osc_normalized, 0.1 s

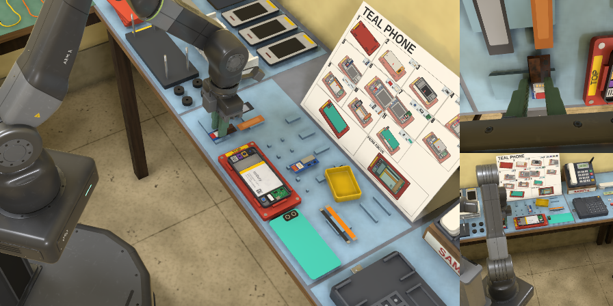R 431 276 22, -7 -7 -99, 70 -71 0, 20. Base. Camera 696 -681 1087, -16 63 -76, 97 24 0

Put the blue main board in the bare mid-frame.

[0.017, -0.003, 0.044, 0.000, 0.000, 0.000, 0.64, 0.000, 0.000, 0.000]
